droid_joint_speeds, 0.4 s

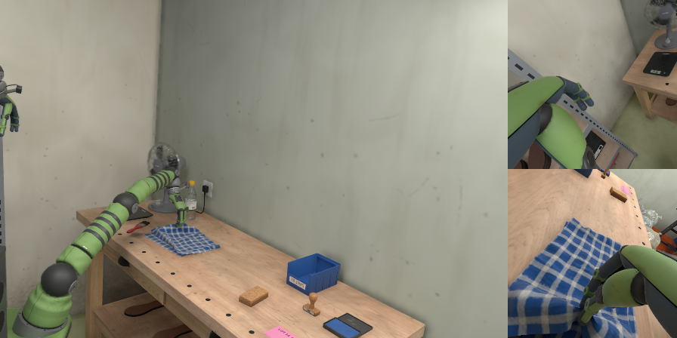R joints 20 45 -14 32 -35 113 122, 583 -670 55, 7 3 -100, -93 -36 -7, 0, tips 15 26 147, 22 41 142, 7 40 144. L joints -90 27 -61 35 -12 109 24, 361 20 508, 0 0 -100, -100 0 0, 118, tips 15 27 141, 23 -110 144, 6 -110 144. Torso joints 216. Camera -1447 -578 816, 95 -21 -21, -19 -98 10

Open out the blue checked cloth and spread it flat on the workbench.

[0.00, -0.01, 0.00, 0.02, 0.00, -0.01, 0.00, 1.00, 0.000, 0.000, 0.000, 0.000, 0.000, 0.000, 0.000, 0.000, 0.000, 0.00, 0.00, 0.00, 0.00, 0.00, 0.00, 0.00, 0.00, 0.000, 0.000, 0.000, 0.000, 0.000, 0.000, 0.000, 0.000, 0.000, 0.000]
